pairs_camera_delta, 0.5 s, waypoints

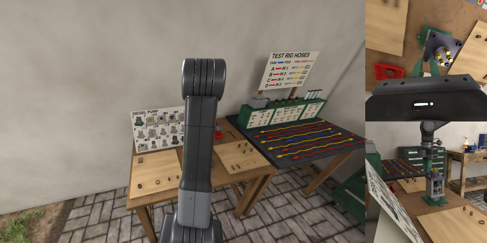R 145 115 791, 0 84 55, -82 32 -48, 19. Base. Camera 700, 0 -84 -55

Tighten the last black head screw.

position x=+0 y=-25 z=-17 rotation rx=-0.1 ry=-47.4 rz=-31.1 | base forward=+0 left=+0 turn_left=+0.0
